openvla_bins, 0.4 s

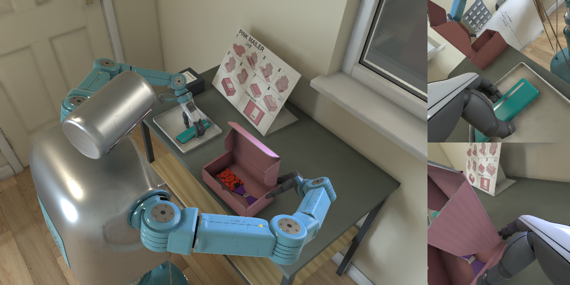R 209 161 1331, -78 35 52, 38 -40 83, 89, tips 15 -5 124, 21 98 126, 4 99 125. L -88 -52 1608, 0 67 74, -68 -55 50, 53, tips 15 -12 124, 21 -80 125, 4 -80 125. Base. Camera 1173, 0 -67 -74

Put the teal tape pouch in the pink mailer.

128 128 128 128 128 128 237 128 128 128 128 128 128 128 128 128 128 128 128 128 128 128 123 128 127 128 128 129 128 128 131 128 128 128 128
